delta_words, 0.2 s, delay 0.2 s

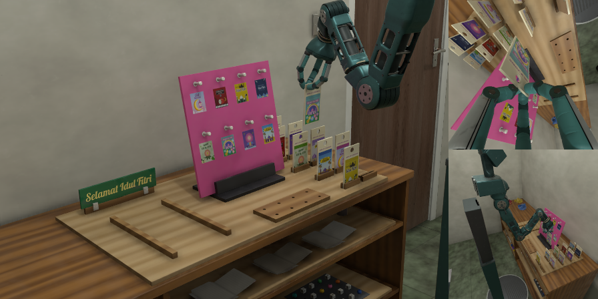R 242 350 1711, -37 93 7, -33 -6 -94, 2, tips 0 -9 152, 9 5 148, -8 5 152. Base. Camera 676, -1 30 95, 100 4 0

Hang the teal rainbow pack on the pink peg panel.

R left 89 down 4 near 28 tipaway 1 tipleft 1 close 2t500505498i486491490m506496497 B500500500
